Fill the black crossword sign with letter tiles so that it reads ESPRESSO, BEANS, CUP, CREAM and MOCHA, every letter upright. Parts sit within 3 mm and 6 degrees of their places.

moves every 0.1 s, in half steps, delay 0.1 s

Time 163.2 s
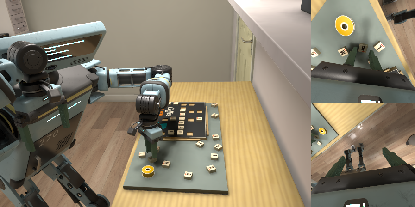C526 R424595404499600500452500412110e367568360 L485663474500600501448500586036e499611550

L499502502
L502502501
hold
hold
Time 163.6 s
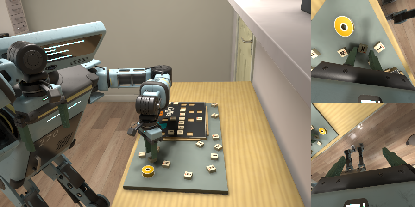C526 R424595404499600500452500412110e367568360 L485664475500600501448500586036e499611550

hold
L500510500
L500522500
L500524500
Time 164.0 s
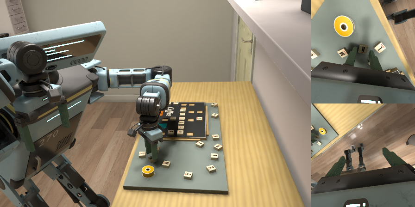C526 R423595404499600500452500412110e367568360 L485665474500600501448500586036e498612550

L500516500
L500508500
L500504500
hold
